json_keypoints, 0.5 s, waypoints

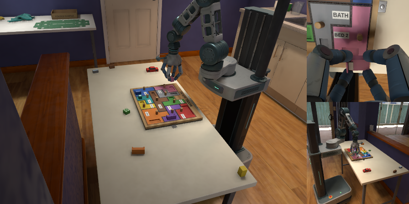R 298 -181 92, 0 -1 -100, -80 -60 0, 34, tips 0 -26 157, 26 0 156, 0 27 156, -27 0 157. Base. Camera 992 852 729, -40 -73 -56, -88 47 3
{"arm": {"points": [298.0, -180.8, 211.6, 320.1, -165.3, 91.5, 276.7, -197.6, 91.6], "thumb": [0.0, -26.4, 156.5], "index": [26.5, 0.0, 156.3], "middle": [0.0, 26.6, 156.5], "ring": [-26.7, 0.0, 156.8]}, "base": [0.0, 0.0, 0.000]}

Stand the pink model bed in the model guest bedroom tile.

{"arm": {"points": [299.6, -160.0, 169.8, 316.3, -149.9, 49.7, 283.3, -171.5, 49.8], "thumb": [0.0, -18.2, 153.5], "index": [14.2, 0.0, 150.8], "middle": [0.0, 13.5, 150.7], "ring": [-13.5, 0.0, 151.1]}}
